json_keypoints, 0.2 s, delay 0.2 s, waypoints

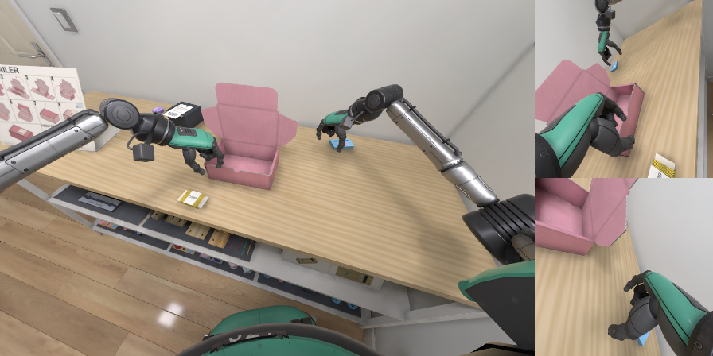R 591 -303 109, 7 -12 -99, 87 50 0, 48, tips 15 4 125, 15 89 125, 6 43 74, -10 40 66, -22 39 59. L 488 89 136, 6 -7 -100, -33 94 -9, 18, tips 15 -24 124, 15 -70 125, 6 -43 75, -10 -40 66, -21 -39 59. Base. Head -8 43. Camera 118 -12 486, 66 -11 -74, -14 -99 1
{"right": {"points": [582.0, -289.1, 227.6, 561.4, -320.2, 108.7, 620.0, -286.5, 108.9], "thumb": [15.3, 3.8, 124.5], "index": [15.2, 89.3, 125.4], "middle": [6.2, 43.5, 74.5], "ring": [-9.9, 40.5, 65.6], "little": [-21.6, 39.4, 59.4]}, "left": {"points": [481.3, 97.7, 255.8, 482.1, 106.8, 134.6, 494.6, 71.3, 138.0], "thumb": [14.8, -23.7, 124.3], "index": [15.3, -69.7, 125.2], "middle": [6.3, -43.4, 74.6], "ring": [-9.8, -39.9, 66.0], "little": [-21.0, -39.5, 59.4]}, "base": [0.0, 0.0, 0.000], "head": [-0.145, 0.754]}

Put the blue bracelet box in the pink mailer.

{"right": {"points": [617.2, -321.5, 217.2, 592.8, -353.0, 99.2, 655.8, -330.1, 99.0], "thumb": [15.3, 3.9, 124.5], "index": [15.3, 89.5, 125.4], "middle": [6.2, 43.4, 74.5], "ring": [-9.9, 40.5, 65.7], "little": [-21.4, 39.4, 59.5]}, "left": {"points": [481.4, 97.8, 255.9, 481.9, 107.2, 134.7, 494.8, 70.9, 138.1], "thumb": [14.9, -22.9, 124.3], "index": [15.2, -69.5, 125.0], "middle": [6.3, -43.3, 74.4], "ring": [-9.8, -39.9, 65.6], "little": [-21.6, -39.5, 59.7]}, "base": [-0.1, -0.1, 0.000], "head": [-0.144, 0.753]}
